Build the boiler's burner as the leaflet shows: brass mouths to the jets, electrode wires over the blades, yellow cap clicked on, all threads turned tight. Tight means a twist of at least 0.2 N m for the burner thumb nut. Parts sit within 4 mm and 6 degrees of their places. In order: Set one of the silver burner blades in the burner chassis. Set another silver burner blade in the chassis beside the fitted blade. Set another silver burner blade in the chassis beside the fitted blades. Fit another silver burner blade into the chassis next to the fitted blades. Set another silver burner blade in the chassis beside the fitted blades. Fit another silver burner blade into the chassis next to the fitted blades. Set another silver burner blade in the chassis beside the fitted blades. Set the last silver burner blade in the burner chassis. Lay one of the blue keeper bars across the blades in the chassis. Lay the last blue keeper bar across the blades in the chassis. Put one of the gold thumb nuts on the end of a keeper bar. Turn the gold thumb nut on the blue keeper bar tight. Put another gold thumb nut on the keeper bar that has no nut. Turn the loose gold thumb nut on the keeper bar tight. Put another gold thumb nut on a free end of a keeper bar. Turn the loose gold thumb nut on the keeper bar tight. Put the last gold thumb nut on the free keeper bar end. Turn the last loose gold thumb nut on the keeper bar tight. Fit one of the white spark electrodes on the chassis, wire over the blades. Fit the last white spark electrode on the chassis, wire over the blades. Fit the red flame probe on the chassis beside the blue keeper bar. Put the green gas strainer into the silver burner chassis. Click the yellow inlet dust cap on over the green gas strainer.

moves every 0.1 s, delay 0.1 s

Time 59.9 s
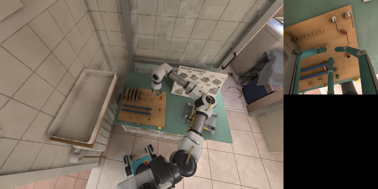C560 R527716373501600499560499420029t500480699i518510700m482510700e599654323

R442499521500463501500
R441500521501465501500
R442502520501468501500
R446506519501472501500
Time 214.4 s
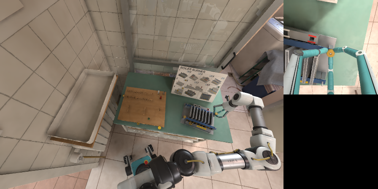C560 R668731333501600499573499432019t500484699i514507699m486508699e643652246

R499499498501563500500
R499499499500559500500e500502506
R499499499500542500500
Ri478489491m518487492
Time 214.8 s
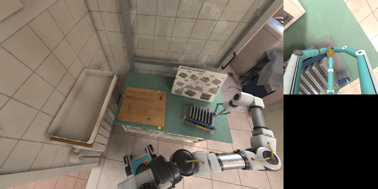C560 R668731333500600500510500400019t500484699i514507699m486508699e644652246

hold
hold
hold
Rt500510497i484491494m514491495
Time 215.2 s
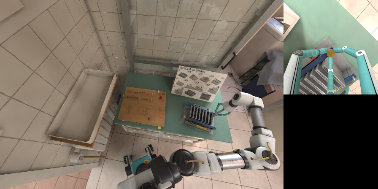C560 R668731333500600500499500400019t500484699i514508699m486507699e643653246

Rt500503499i494497498m505497498
Rt500499500i501500500m499500500
Rt500499500i501501500m499500500
Rt500498500i501501500m498501500
Rt500498500i501501500m498501500
Rt500498500i502501500m498501500
hold
R499498498t500499500i502501500m499501500
R499495498t500499500
R499491498t500498500m499501500
